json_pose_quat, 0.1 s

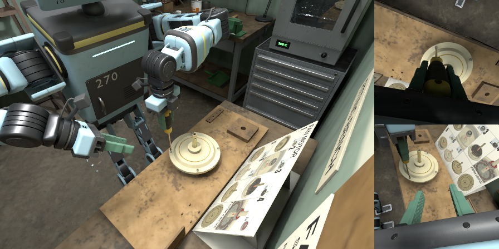R 447 -202 289, 34 70 -63, 93 -15 34, 46. L 408 -25 223, 1 0 -100, -18 98 0, 32. Base. Camera 807 -335 694, -50 51 -69, 73 69 -2
{"right": {"position": [0.447, -0.202, 0.289], "rotation": [0.141, -0.639, -0.637, -0.408], "gripper": 0.046}, "left": {"position": [0.408, -0.025, 0.223], "rotation": [0.004, -0.091, 0.996, 0.001], "gripper": 0.032}, "base": [0.000, 0.000, 0.000]}

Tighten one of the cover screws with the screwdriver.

{"left": {"position": [0.408, -0.026, 0.223], "rotation": [0.005, -0.329, 0.944, -0.002], "gripper": 0.000}}
